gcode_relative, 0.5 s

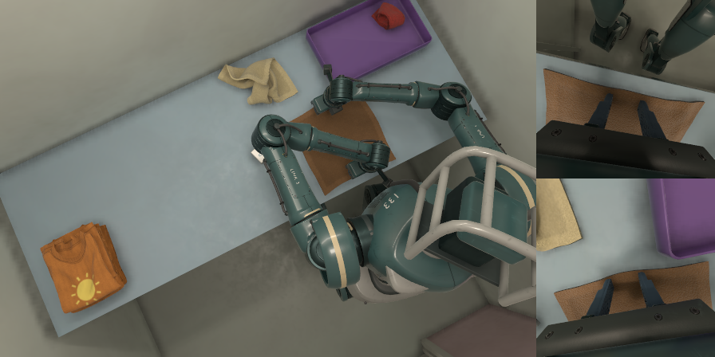R 476 63 818, 14 4 -99, 21 -98 -1, 44. L 245 13 818, 0 1 -100, -21 98 1, 44. Base. Camera 129 351 2061, 13 -4 -99, -25 -97 0

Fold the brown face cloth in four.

T1 G91 G1 X0.3 Y-0.2 Z-2.7
T2 G91 G1 X0.0 Y-0.1 Z-3.0
